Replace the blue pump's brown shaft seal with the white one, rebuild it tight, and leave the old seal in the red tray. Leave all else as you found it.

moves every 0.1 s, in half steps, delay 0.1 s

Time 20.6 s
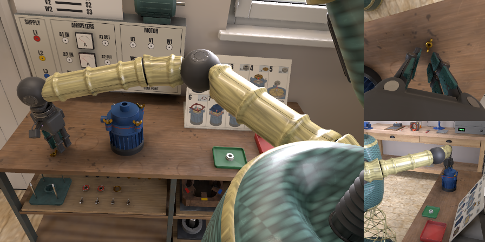C538 R408666416506599513411500545026e523586414

R528396510500506500500
R543392517499510498500
R559396522499512498500
R574406527499516498500
R586418530498518501500
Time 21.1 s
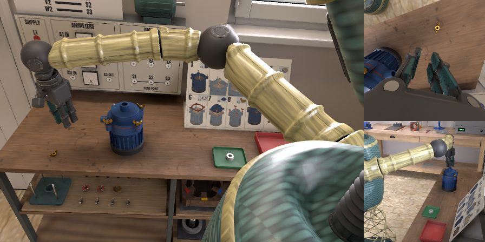C538 R419638420507599513415499552026e533571419

R594430535499520498500
R602442539499522498500
R606450541499524498500
R613462541499524498500
R614472543499524498500
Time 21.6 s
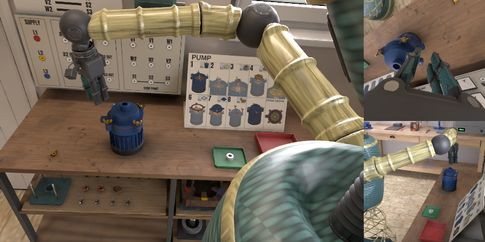C538 R446621430509599511427499568026e558557429

R615484544499524498500
R614496543499524498500e609498525
R610514541497524499500
R598532537496522498500
R567542524498516497500
